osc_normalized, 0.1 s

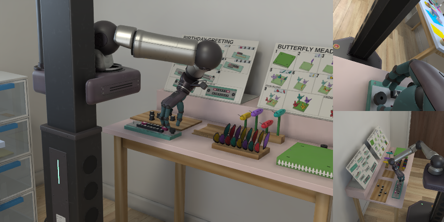R 385 -59 57, 1 1 -100, -93 36 -1, 34, tips 15 22 125, 24 71 125, 6 71 126, -10 41 66, -21 39 60. Base. Camera -1005 -1054 589, 77 57 -27, 60 -80 2

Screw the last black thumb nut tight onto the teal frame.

[0.000, -0.002, 0.003, -0.001, 0.000, 0.317, 0.30, 0.000, 0.000, 0.000, 0.000, 0.000, 0.000, 0.000, 0.000, 0.000, 0.000, 0.000, 0.000, 0.000, 0.000, 0.000, 0.000, 0.000, 0.000]
